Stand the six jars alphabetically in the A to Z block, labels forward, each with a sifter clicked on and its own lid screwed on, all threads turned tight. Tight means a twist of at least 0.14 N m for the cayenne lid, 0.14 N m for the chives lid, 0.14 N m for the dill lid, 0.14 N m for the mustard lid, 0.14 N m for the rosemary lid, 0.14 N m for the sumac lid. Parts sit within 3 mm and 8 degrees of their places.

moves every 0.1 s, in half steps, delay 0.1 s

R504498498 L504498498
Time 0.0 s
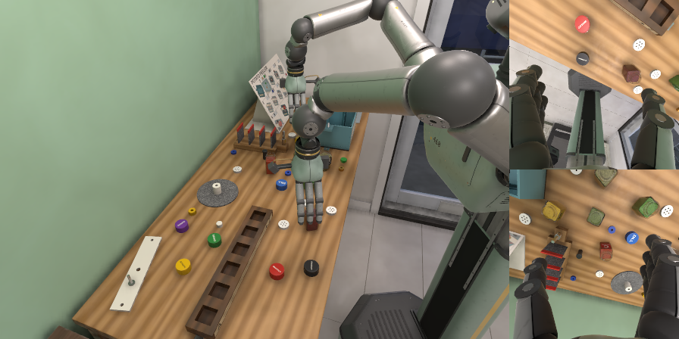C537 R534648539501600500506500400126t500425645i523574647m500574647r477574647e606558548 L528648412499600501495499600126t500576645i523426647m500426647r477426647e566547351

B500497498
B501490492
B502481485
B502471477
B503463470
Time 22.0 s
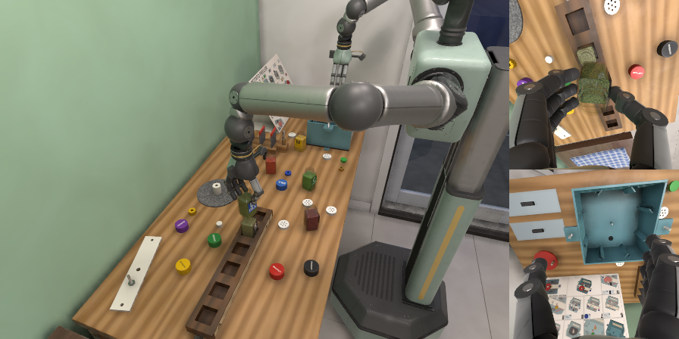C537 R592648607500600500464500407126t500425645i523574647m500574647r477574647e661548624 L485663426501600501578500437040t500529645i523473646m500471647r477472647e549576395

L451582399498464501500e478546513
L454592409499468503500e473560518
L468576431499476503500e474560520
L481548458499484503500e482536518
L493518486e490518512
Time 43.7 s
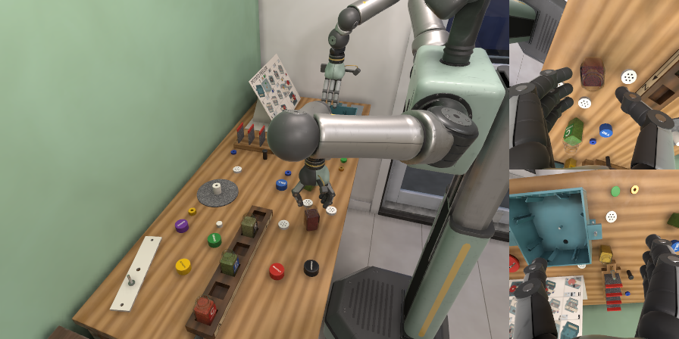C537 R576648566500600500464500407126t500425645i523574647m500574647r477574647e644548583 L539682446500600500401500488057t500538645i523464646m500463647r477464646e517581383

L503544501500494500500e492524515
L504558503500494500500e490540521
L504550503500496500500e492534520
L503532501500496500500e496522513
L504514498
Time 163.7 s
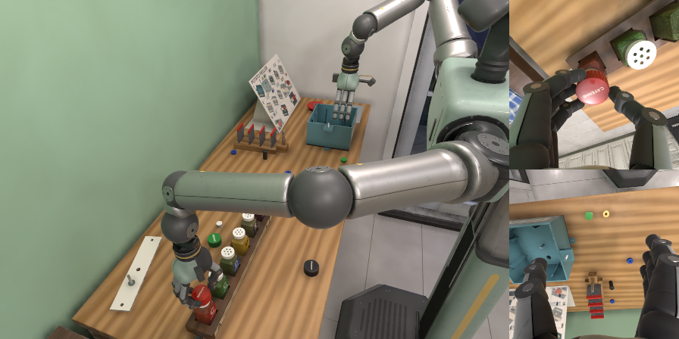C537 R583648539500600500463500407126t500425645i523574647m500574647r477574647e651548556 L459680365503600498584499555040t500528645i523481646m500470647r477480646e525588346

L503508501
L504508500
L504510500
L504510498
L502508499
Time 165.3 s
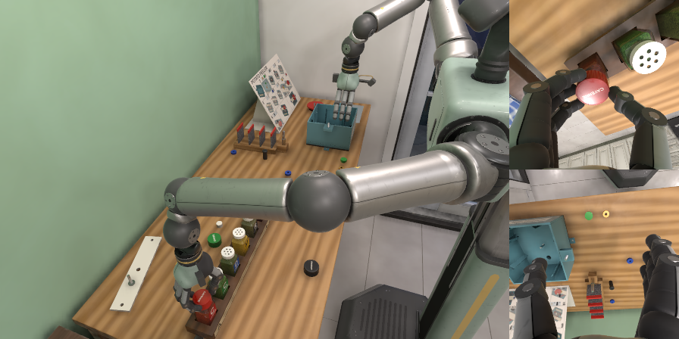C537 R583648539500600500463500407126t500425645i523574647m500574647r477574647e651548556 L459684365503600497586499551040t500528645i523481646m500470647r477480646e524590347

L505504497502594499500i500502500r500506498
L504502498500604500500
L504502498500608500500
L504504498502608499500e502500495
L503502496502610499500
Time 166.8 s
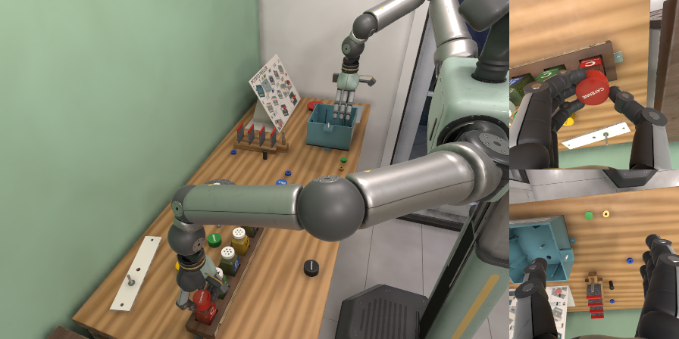C537 R583648539500600500463500407126t500425645i523574647m500574647r477574647e651548556 L459685364497600503421499439040t500528645i523481646m500470647r477481645e527589340

L501502502500608500500e494500514
L501502502500610500500
L503502501500608500500e490506521
L503502501502610499500
L503502501502610499500e490506521
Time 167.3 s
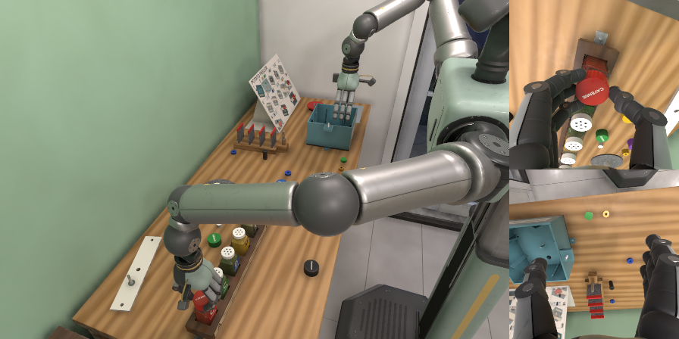C537 R583648539500600500463500407126t500425645i523574647m500574647r477574647e651548556 L458685365501600504406499535040t500527645i523481646m500470647r477481645e526588344

L504502503500610500500
L504502503500608500500e491504522
L503502501502608499500
L503502501502610499500e494498519
L504502500500604500500
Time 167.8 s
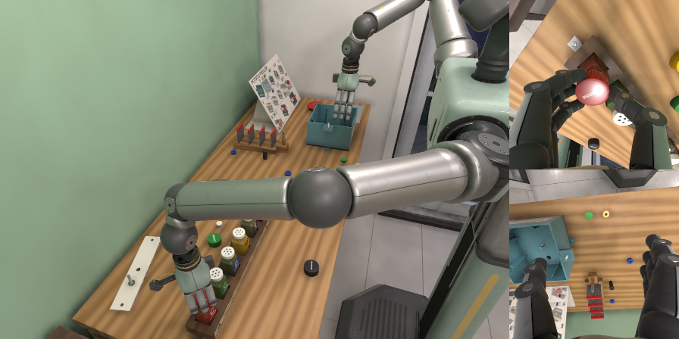C537 R583648539500600500463500407126t500425645i523574647m500574647r477574647e651548556 L459685365504600502472499596040t500527645i523481646m500470647r477481645e524588347

L504502500500582500500
L503502501502554499500
L503500501502526499500
hold
hold
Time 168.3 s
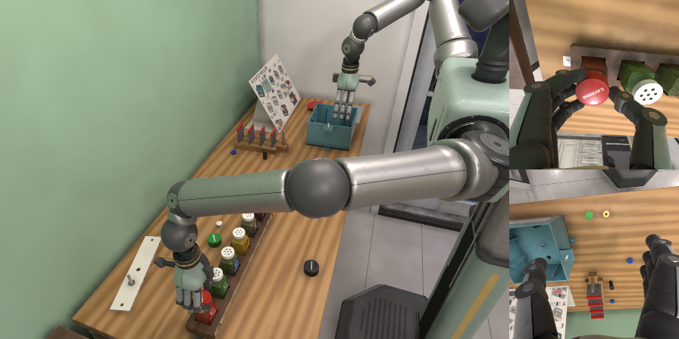C537 R583648539500600500463500407126t500425645i523574647m500574647r477574647e651548556 L459685365505600499536499593040t500527645i523481646m500470647r477481645e524586349

L502502499t500491498m500509499r500505499
L502504499t500497500i500501500m500503500r500502500
Lt500501500i500499500m500499500r500499500
L503502501500500500500
Lt500501500i500498500m500499500r500499500
L503498501i500498500m500499500r500499500
L504486498t500503500i500496500m500497500r500497500
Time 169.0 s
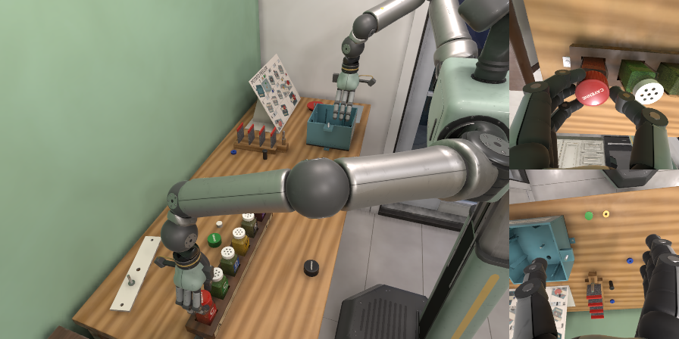C537 R583648539500600500463500407126t500425645i523574647m500574647r477574647e651548556 L459686365505600499536499593043t500529645i523480646m500468647r477479646e524586349

L504476498500496500500t500508500i500491500m500493500r500490500
L503476501500482500500t500510499i500487500r500486500
L503482501499460503500t500506500m500496500r500489501
L502490499499430503500t500502500m500500499r500494501
L501496497500404500500m500502499
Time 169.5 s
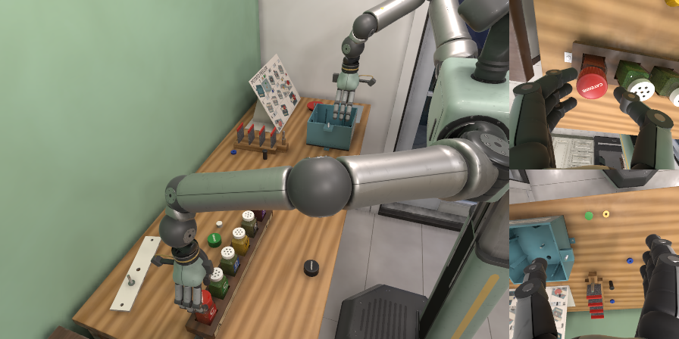C537 R583648539500600500463500407126t500425645i523574647m500574647r477574647e651548556 L459681365504600500514499599058t500537645i523467646m500462647r477466646e525585347

L501500497500394500500m500503500
L502500499498390501500
L504498498498390501500
L502498499498388501500m500501500
L504498498498390501500
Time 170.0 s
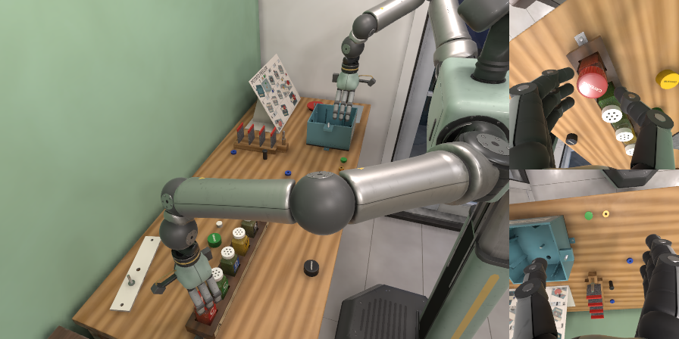C537 R583648539500600500463500407126t500425645i523574647m500574647r477574647e651548556 L458681365502600503424499565054t500537645i523466646m500465647r477465647e526590343

L504498498498388501500e501502497
L504500498497390499500
L503498501497390499500e498496505
L504498498497388499500
L504496500498390501500e499498503
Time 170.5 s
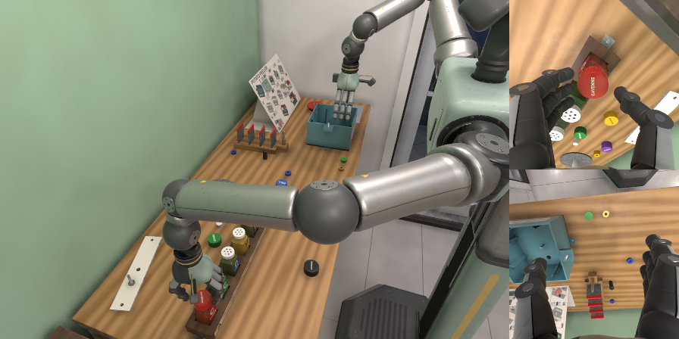C537 R583648539500600500463500407126t500425645i523574647m500574647r477574647e651548556 L458681364499600502406500466054t500537645i523466646m500465647r477465647e526591341

L506498499498388501500
L504498498499390498500e496502509
L504498498499388498500e494498514
L503498501499388498500e495500512
L504502503500392500500e496506509
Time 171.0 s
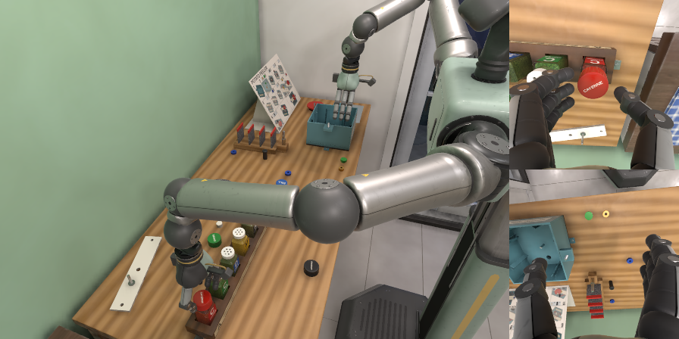C537 R583648539500600500463500407126t500425645i523574647m500574647r477574647e651548556 L459681364499600500484500401054t500537645i523466646m500465647r477465647e526590341

L503508501500398500500e495504512
L504514498500420500500e496508509
L504514500500446500500
L504510500500472500500
hold
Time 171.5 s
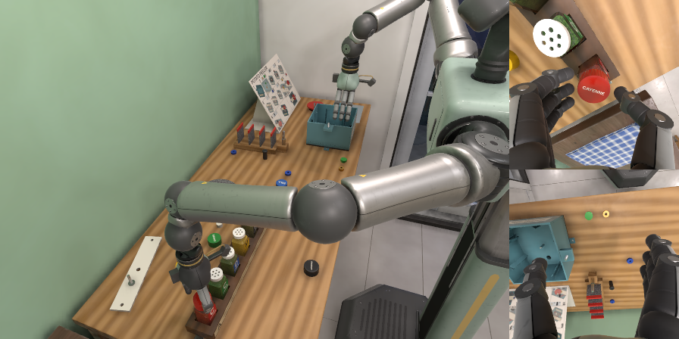C537 R583648539500600500463500407126t500425645i523574647m500574647r477574647e651548556 L459684364500600500552500415054t500537645i523466646m500465647r477465647e526592342

hold
L502498499500500500500
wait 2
L504498500
hold
Lt500497500i500503500m500504500r500504500
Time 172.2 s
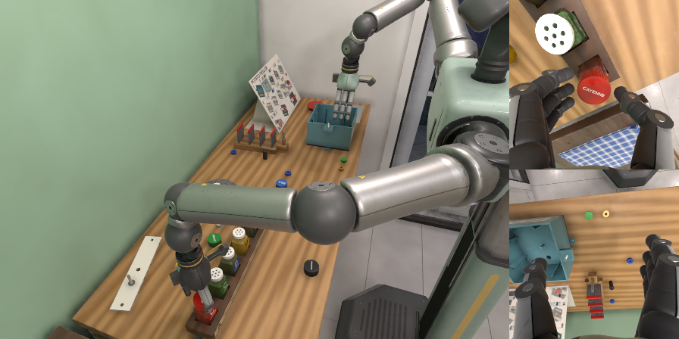C537 R583648539500600500463500407126t500425645i523574647m500574647r477574647e651548556 L459685364500600500556500417054t500537645i523466646m500465647r477465647e526592342

Lt500493500i500507500m500507500r500507500
L502500499t500490500i500510500m500510500r500510500
Lt500488500i500512500m500511500r500512500
Lt500491500i500507500m500501500r500507500
Lt500496499i500499500m500503499r500500499
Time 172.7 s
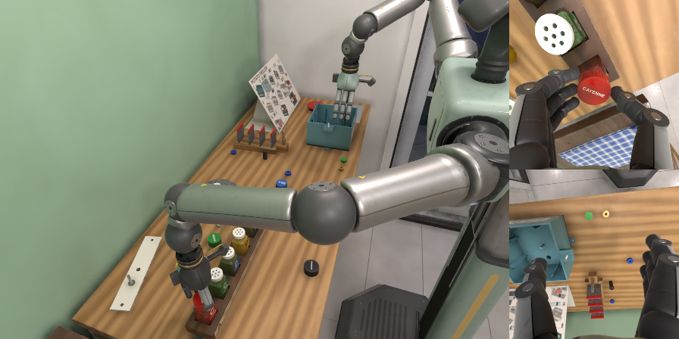C537 R583648539500600500463500407126t500425645i523574647m500574647r477574647e651548556 L459685364500600500556500417041t500530645i523476646m500471647r477476647e526592342

Lt500491497i500499499m500507498r500500499
Lt500488496i500502499m500512497r500502498
L503500501500510500500t500488496
L503500501500530500500t500486496i500506499m500515497r500506499
L503502501500558500500
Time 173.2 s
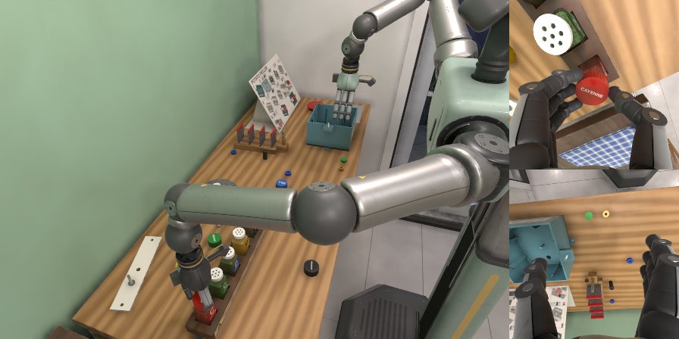C537 R583648539500600500463500407126t500425645i523574647m500574647r477574647e651548556 L459685364500600500553500415040t500527644i523478646m500469647r477478645e526592342

L501502502500586500500m500516496r500505499
L501502502502604499500
L501502502502612499500t500486496e497480513
L503502501500616500500
L503502501500614500500
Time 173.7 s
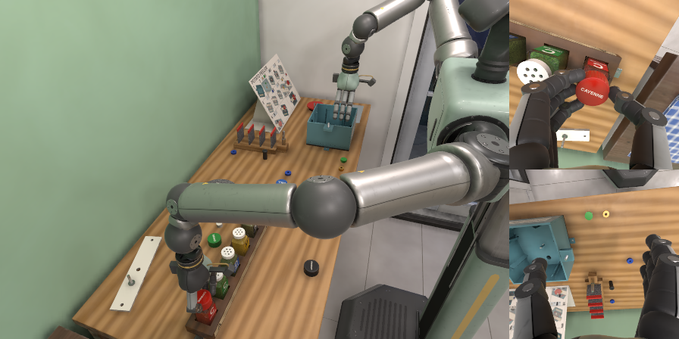C537 R583648539500600500463500407126t500425645i523574647m500574647r477574647e651548556 L459685364500600500465500406039t500527644i523480645m500470647r477480645e526588344

L503502501502616499500e496502509
L503502501502616499500
L503502501500616500500e499502503
L504500503500616500500
L504502500502614499500e497510504
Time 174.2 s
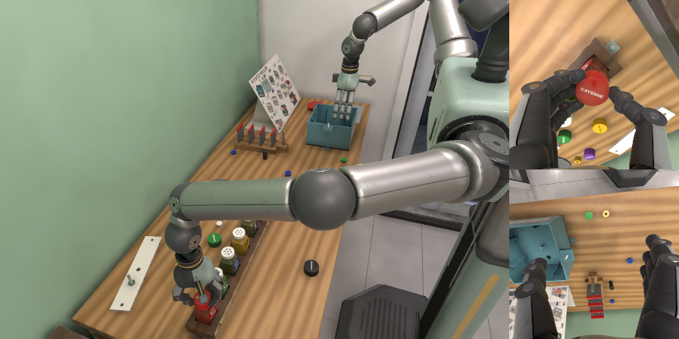C537 R583648539500600500463500407126t500425645i523574647m500574647r477574647e651548556 L458685365500600500401500487039t500527644i523480645m500470647r477480645e525587345

L504502500502616499500e498510501
L504502500500614500500
L504502500500614500500e499502503
L504502500502614499500e498512501
L504502498502612499500
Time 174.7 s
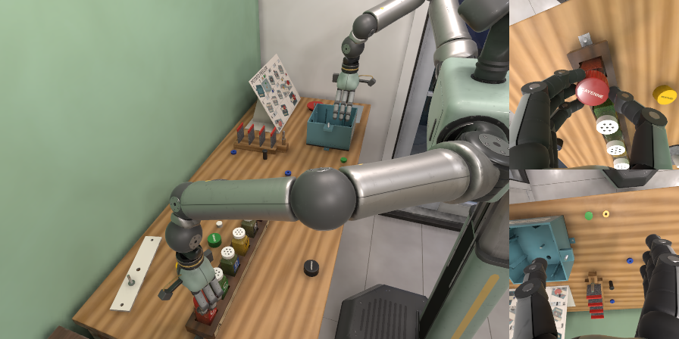C537 R583648539500600500463500407126t500425645i523574647m500574647r477574647e651548556 L459686365500600500442500582039t500527644i523480645m500470647r477480645e526588344

L504502498500598500500e497506504
L504500498500572500500r500500501
L502498499501544502500
L502498499501520502500
hold
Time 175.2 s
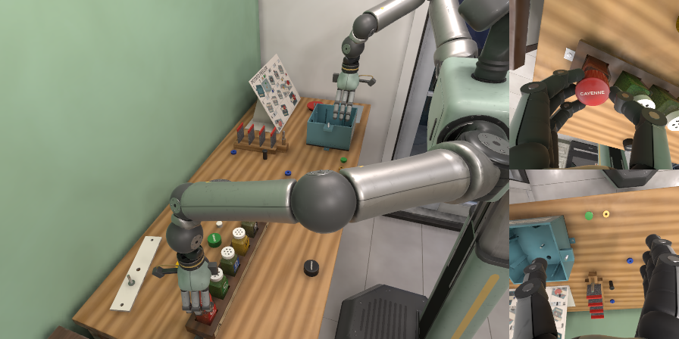C537 R583648539500600500463500407126t500425645i523574647m500574647r477574647e651548556 L459686365500600500504500600039t500527644i523479646m500470647r477482645e526588344

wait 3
L503498496
hold
hold
Lt500490497i500502499m500512497r500501499
L504500498t500497500i500501500m500504500r500501500
Lt500501500i500499500m500499500r500499500
hold
L503498496i500498500m500499500r500498500
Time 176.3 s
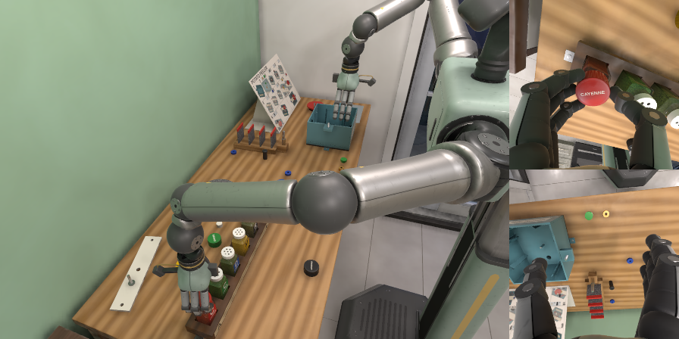C537 R583648539500600500463500407126t500425645i523574647m500574647r477574647e651548556 L459686365500600500507500600042t500529645i523479646m500469647r477481645e526588343

L504494498t500500499m500499500r500498500
L504482498500500500500t500502500i500496500m500497500r500496500
L505466502500496500500t500507500i500491501m500494500r500490501
L522438512500482500500t500512500i500487501m500491500r500485501
L542420521500466500500t500509500m500493500r500487501
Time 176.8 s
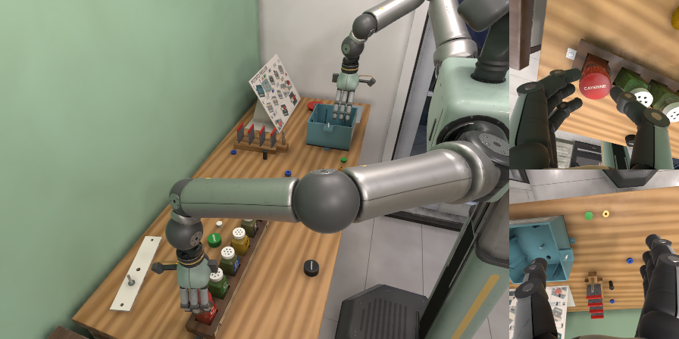C537 R583648539500600500463500407126t500425645i523574647m500574647r477574647e651548556 L461679365500600500501500600053t500534645i523471646m500464647r477472646e528584341

L571424534500444500500t500505500i500492500m500497499r500491500
L591444544499424498500t500501500m500501500
L600472548499414498500m500502500
L602490552499412498500m500502500r500499500
L599498549500416500500e516498478
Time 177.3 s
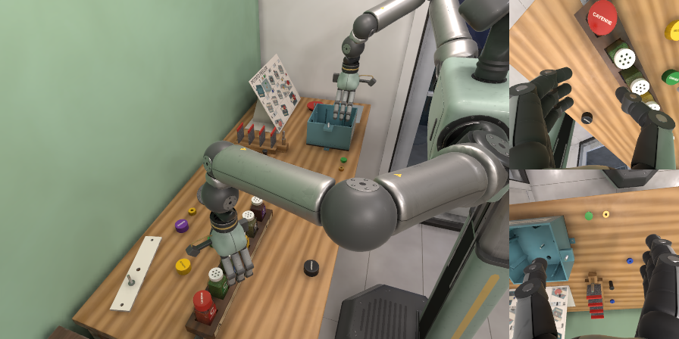C537 R583648539500600500463500407126t500425645i523574647m500574647r477574647e651548556 L484667377500600500437500578059t500539645i523463646m500462647r477463646e535582328

L597502550500416500500e513486487
L599512549499416498500
L603528549501414497500
L603554549502414499500
L604580551500412500500
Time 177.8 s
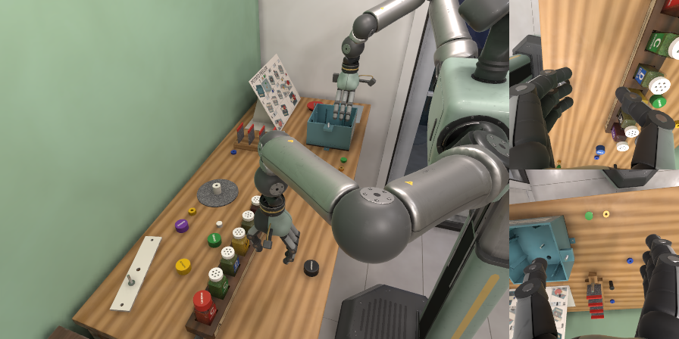C537 R583648539500600500463500407126t500425645i523574647m500574647r477574647e651548556 L508671389499600500401499517059t500539645i523463646m500462647r477463646e537582325

L601596550499412498500e466534539
L596600548502416499500e464540545
L578582539502432499500e469540545
L556556526502454499500
L530530512502474499500
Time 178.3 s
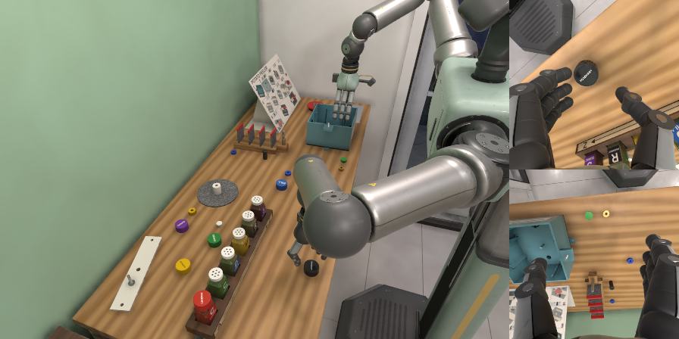C537 R583648539500600500463500407126t500425645i523574647m500574647r477574647e651548556 L533696402500600500417500445059t500539645i523463646m500462647r477463646e528593337

L513510503
L504500498500498500500
hold
hold
L500516500
L500534500
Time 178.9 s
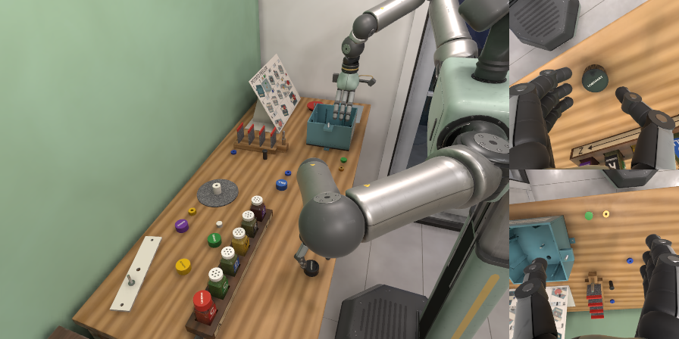C537 R583648539500600500463500407126t500425645i523574647m500574647r477574647e651548556 L535698402500600500419500441059t500539645i523463646m500462647r477463646e528595338

L499542498
L499538498
L501522497
hold
hold
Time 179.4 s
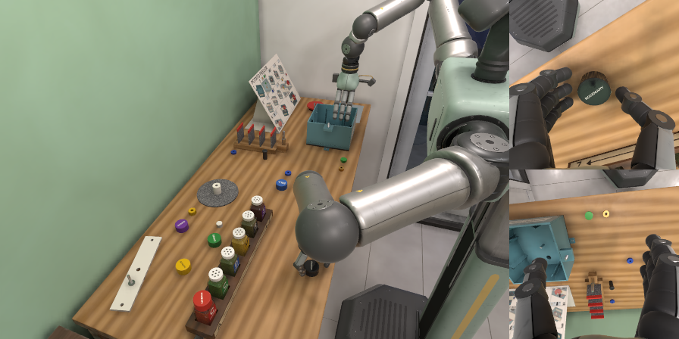C537 R583648539500600500463500407126t500425645i523574647m500574647r477574647e651548556 L534707402500600500419500441059t500539645i523463646m500462647r477463646e527600339

hold
hold
hold
L500500500
hold
hold
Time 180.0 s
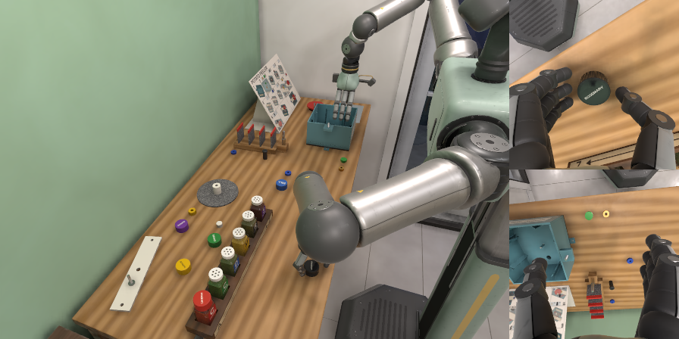C537 R583648539500600500463500407126t500425645i523574647m500574647r477574647e651548556 L534707402500600500419500441059t500539645i523463646m500462647r477463646e527600339

L502498499
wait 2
Lt500497500i500503500m500503500r500503500
Lt500493500i500507500m500507500r500507500
Lt500490500i500510500m500510500r500510500
Lt500488500i500512500m500512500r500512500
Lt500488500i500512500m500512500r500512500
Lt500499500i500499500m500501500r500499500
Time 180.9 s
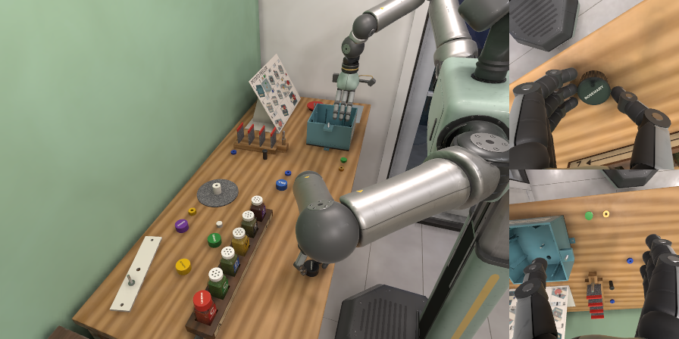C537 R583648539500600500463500407126t500425645i523574647m500574647r477574647e651548556 L534707402500600500419500441042t500530645i523473646m500471647r477474646e527600339

Lt500496498i500499499m500504498r500499499
Lt500491497i500500499m500507498r500500499
L497492504500492500500t500488497i500503499m500508498r500503499
L489476510500480500500t500488497i500505499m500510498r500505499
L472450521501460502500m500512497
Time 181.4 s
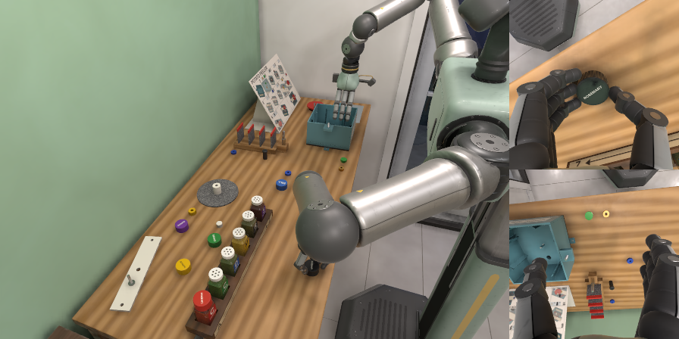C537 R583648539500600500463500407126t500425645i523574647m500574647r477574647e651548556 L534706403500600500420500439041t500528644i523476646m500470647r477476646e527600339

L455422531500436500500t500489497i500504499m500514497r500505499e494456519
L443402542500418500500m500515497e491444531
L435390549498406501500i500502500e492416542
L433400549498402501500e495410552
L433422549498400501500e495434556
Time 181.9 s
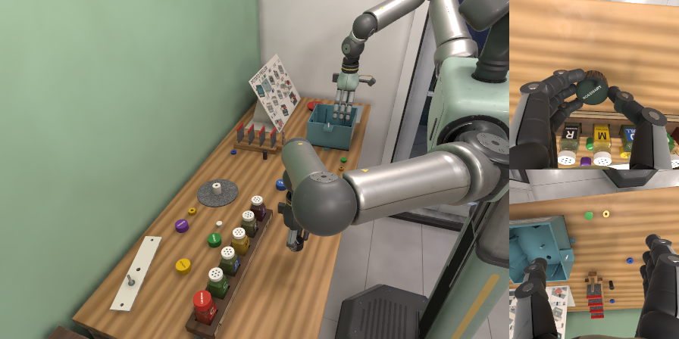C537 R583648539500600500463500407126t500425645i523574647m500574647r477574647e651548556 L519682414500600500480500402040t500527644i523480645m500469647r477478645e525581348

L433452549500400500500e492460560
L434480547500402500500e488484560
L433494549499400503500
L435500549499402503500
L437500548501402502500e489504568
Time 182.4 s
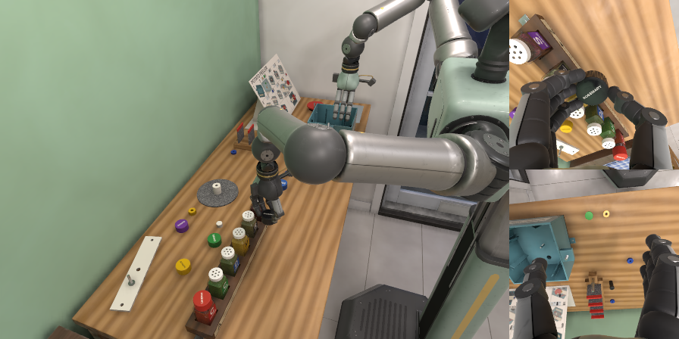C537 R583648539500600500463500407126t500425645i523574647m500574647r477574647e651548556 L502673426500600500560500420040t500527644i523480645m500469647r477478645e523576361

L441500543501410502500e494498568
L451504536501426502500
L469516522501452502500
L483518511501472502500
hold
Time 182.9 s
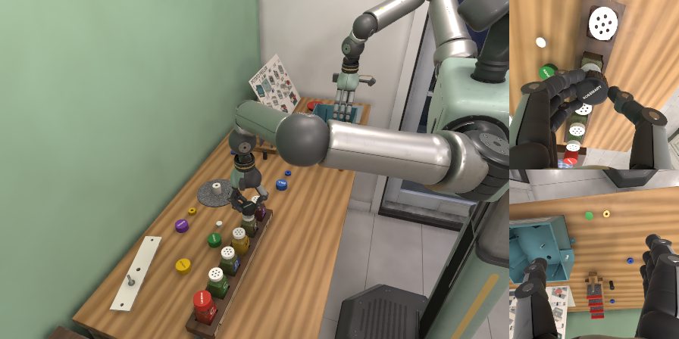C537 R583648540500600500463500407126t500425645i523574647m500574647r477574647e652548556 L487675437500600500598500482040t500527644i523480645m500469647r477478645e521580376

hold
hold
hold
hold
hold
